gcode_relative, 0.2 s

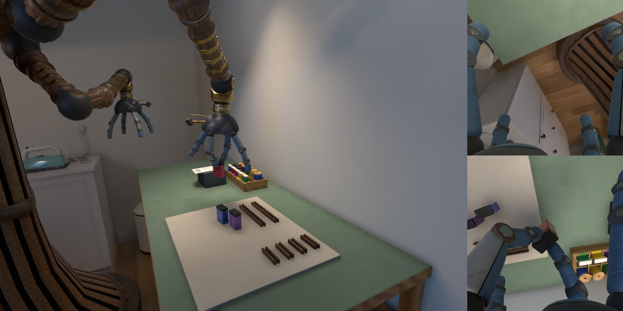R 503 -492 181, -6 11 -99, 96 26 -3, 19, tips 0 -19 179, 128 0 172, 0 19 179, -124 0 173. L 448 139 252, 0 0 -100, 0 -100 0, 195, tips 0 110 179, 110 0 179, 0 -110 179, -110 0 179. Base. Camera -55 -1157 409, 67 70 -24, 71 -70 -5

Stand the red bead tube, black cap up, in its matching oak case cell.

T1 G91 G1 X42.5 Y20.3 Z1.0 A0.4 B0.9 C-6.8 S4.0
T2 G91 G1 X-0.4 Y-0.1 Z0.2
